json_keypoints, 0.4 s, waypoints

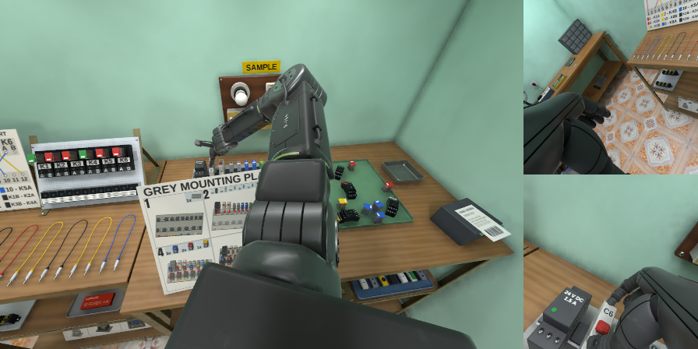R 433 -644 890, 33 14 -94, 38 -92 0, 26, tips 14 12 105, 14 63 105, 6 38 53, -8 36 47, -19 35 43. L 507 257 1161, 0 0 -100, -100 0 0, 81, tips 13 10 103, 18 -89 104, 3 -90 105, -11 -90 102, -24 -88 86. Base. Head -75 43. Camera 74 -81 1406, 19 -71 -68, -97 -26 0
{"right": {"points": [393.7, -659.8, 1002.0, 424.3, -622.5, 889.7, 441.8, -664.8, 889.8], "thumb": [14.3, 12.1, 104.7], "index": [14.2, 63.4, 105.3], "middle": [5.5, 37.6, 52.9], "ring": [-8.4, 36.5, 47.0], "little": [-18.6, 35.4, 42.8]}, "left": {"points": [506.9, 256.5, 1281.4, 456.3, 256.6, 1161.5, 556.9, 256.6, 1161.3], "thumb": [12.6, 10.4, 103.3], "index": [17.7, -89.0, 104.2], "middle": [3.4, -89.5, 105.2], "ring": [-10.5, -90.1, 102.1], "little": [-23.7, -87.9, 85.7]}, "base": [0.0, 0.0, 0.000], "head": [-1.309, 0.751]}

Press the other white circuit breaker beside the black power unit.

{"right": {"points": [399.7, -657.8, 1001.6, 426.7, -631.2, 886.7, 438.7, -659.1, 887.1], "thumb": [17.2, 40.1, 97.5], "index": [15.9, 37.2, 97.1], "middle": [5.6, 37.6, 52.8], "ring": [-8.5, 35.8, 46.6], "little": [-18.3, 35.5, 42.8]}, "left": {"points": [506.9, 256.9, 1281.4, 456.4, 256.7, 1161.4, 557.0, 256.8, 1161.3]}, "base": [-0.1, 0.0, 0.000]}
